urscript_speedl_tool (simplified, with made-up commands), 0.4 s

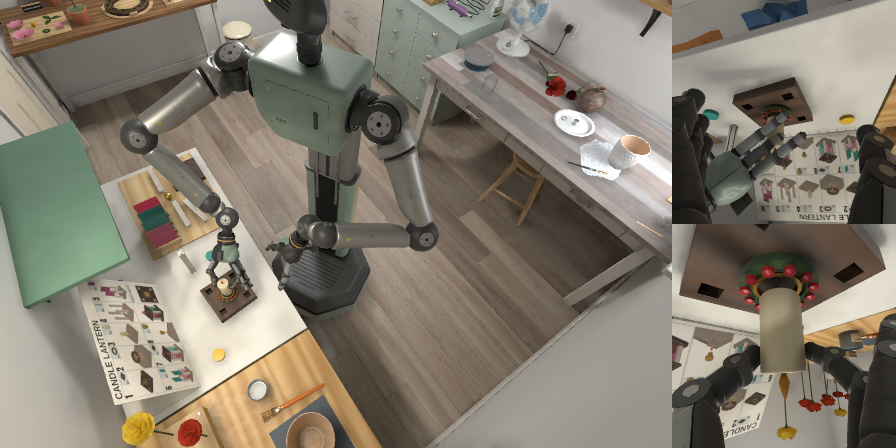R -354 1202 506, -8 68 -73, 99 -2 -13, 33, tips 0 -27 145, 23 87 141, 0 23 146, -23 86 142. L -163 1136 544, -48 86 -15, 24 -4 -97, 126, tips 0 76 145, 23 -74 147, 0 -74 147, -23 -74 147. Base. Camera 2105, 3 84 53, 100 -3 0

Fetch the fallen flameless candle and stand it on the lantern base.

right: speedl(in_tool([0.014, -0.004, 0.016, 0.03, -0.09, -0.04]), a=5)
right: rq_move(218)
right: set_thumb([0.000, 0.000, 0.000])
right: set_index([0.000, 0.000, 0.000])
right: set_middle([0.000, 0.000, 0.000])
right: set_ring([0.000, 0.000, 0.000])
left: speedl(in_tool([0.000, 0.000, 0.000, 0.00, 0.00, 0.00]), a=5)
left: rq_move(0)
left: set_thumb([0.000, 0.000, 0.000])
left: set_index([0.000, 0.000, 0.000])
left: set_middle([0.000, 0.000, 0.000])
left: set_ring([0.000, 0.000, 0.000])
set_base([0.000, 0.000, 0.000])
